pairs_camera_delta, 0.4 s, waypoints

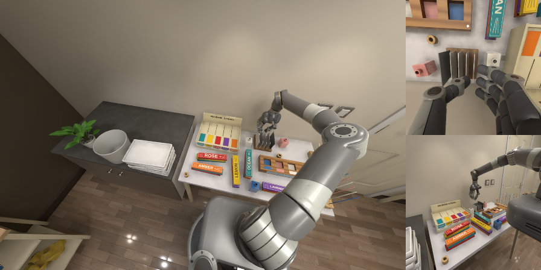R 446 -41 988, 0 60 80, -98 -18 13, 11, tips 0 -18 176, 30 16 178, 0 16 178, -30 16 178. Base. Camera 950, 0 -61 -80

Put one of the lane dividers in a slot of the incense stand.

position x=-11 y=+0 z=+13 rotation rx=+0.0 ry=+0.3 rz=+0.4 grip=+1 thumb thumb_x=+0 thumb_y=+0 thumb_z=+0 index index_x=+0 index_y=+0 index_z=+0 middle middle_x=+0 middle_y=+0 middle_z=+0 ring ring_x=+0 ring_y=+0 ring_z=+0 | base forward=+0 left=+0 turn_left=+0.0
